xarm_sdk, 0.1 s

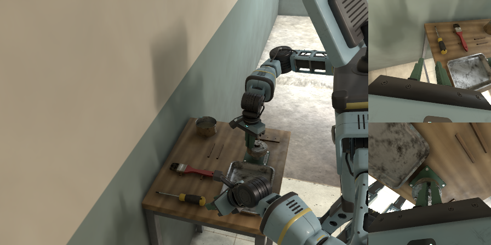R 405 -67 83, 1 0 -100, 85 -53 0, 9. L 438 365 179, 64 -30 -71, -42 -91 0, 31. Base. Camera 209 1133 1053, 30 -76 -57, -94 -33 -7
right.set_servo_cartesian([405.1, -67.4, 82.7, 179.8, -0.4, 58.1])
right.set_gripper_position(69)
left.set_servo_cartesian([438.2, 365.4, 178.7, 179.7, -44.8, -24.6])
left.set_gripper_position(239)
base.move(0.0, 0.0, 0.0)

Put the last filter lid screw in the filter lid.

right.set_servo_cartesian([404.2, -67.7, 82.8, 179.4, -0.1, 58.1])
right.set_gripper_position(177)
left.set_servo_cartesian([438.1, 365.4, 178.7, 179.7, -44.8, -24.6])
